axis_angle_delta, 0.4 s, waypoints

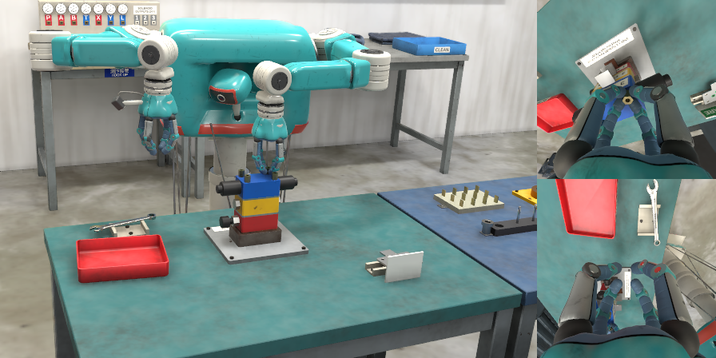R 454 -248 230, -1 -1 -100, -82 57 0, 22, tips 0 -18 123, 18 0 123, 0 17 123, -18 0 123. L 462 6 178, 0 0 -100, -46 89 0, 11, tips 0 14 123, 10 0 124, 0 -10 124, -13 0 123. Base. Camera 1971 -356 707, -92 22 -34, 22 97 5

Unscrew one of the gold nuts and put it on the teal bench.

right position: 0.0 0.0 0.0; gripper: 2.2; thumb: 0.0 0.0 0.0; index: 0.1 0.0 0.0; middle: 0.0 0.0 0.0; ring: -0.1 0.0 0.0
left position: 0.1 0.1 0.0; rotation: 0.00 0.01 1.00 14.0; gripper: 0.0; thumb: 0.0 -2.6 -1.7; index: -3.4 0.0 -3.1; middle: 0.0 3.3 -3.0; ring: 3.5 0.0 -2.8
base: 0.0 0.0 0.0
